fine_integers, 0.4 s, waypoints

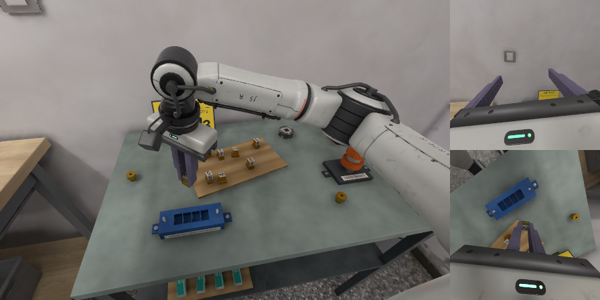R 475 -50 93, 11 4 -99, 75 66 11, 17. L 480 262 462, 94 -32 -7, -30 -93 22, 128. Base. Head -20 41. Camera 149 -29 457, 70 -26 -66, -34 -94 0
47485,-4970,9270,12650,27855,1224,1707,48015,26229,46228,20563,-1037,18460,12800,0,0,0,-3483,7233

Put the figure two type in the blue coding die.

43303,-2238,9125,20367,23602,725,0,47997,26194,46167,20555,-1052,18460,12800,-10,1,-1,-3468,7233
